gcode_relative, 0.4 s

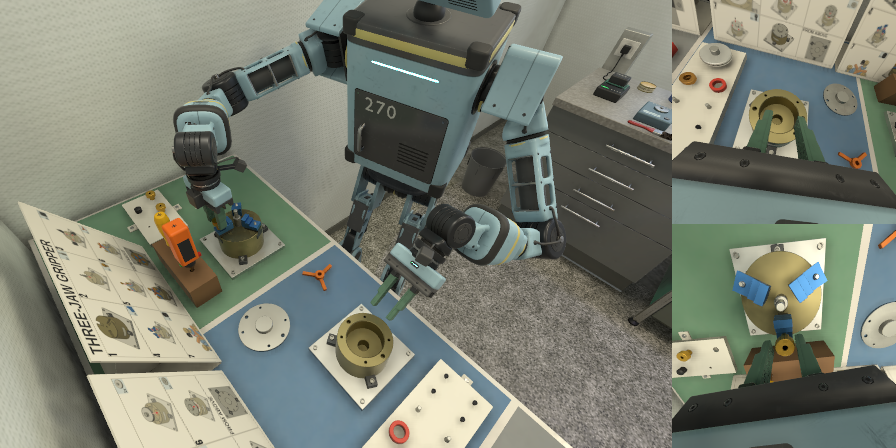R 530 -251 136, 1 1 -100, 13 99 1, 31. L 522 206 151, 74 -21 -64, -27 -96 0, 32. Base. Camera 889 282 771, -60 -33 -73, -53 84 5

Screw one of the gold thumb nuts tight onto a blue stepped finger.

T1 G91 G1 X-0.1 Y-0.3 Z-0.1 A-0.4 B-0.1 C47.9 S31.1
